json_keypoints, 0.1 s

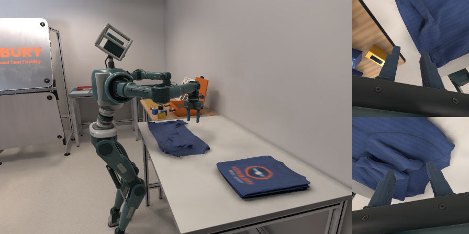R 453 -341 172, 0 1 -100, 63 -77 -1, 51. L 466 175 181, 0 1 -100, -76 -65 -1, 33. Base. Camera -135 -1533 581, 35 89 -28, 93 -37 -1
{"right": {"points": [453.8, -342.3, 292.1, 430.8, -313.8, 172.4, 476.1, -369.1, 171.9]}, "left": {"points": [465.8, 174.6, 300.6, 445.9, 158.1, 180.4, 486.6, 192.7, 180.8]}, "base": [0.0, 0.0, 0.000]}

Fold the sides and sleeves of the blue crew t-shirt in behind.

{"right": {"points": [446.7, -342.8, 279.1, 420.2, -317.6, 159.4, 472.4, -366.4, 158.9]}, "left": {"points": [451.8, 176.4, 291.6, 429.1, 162.1, 171.6, 473.9, 191.0, 171.5]}, "base": [-0.1, -0.1, 0.000]}
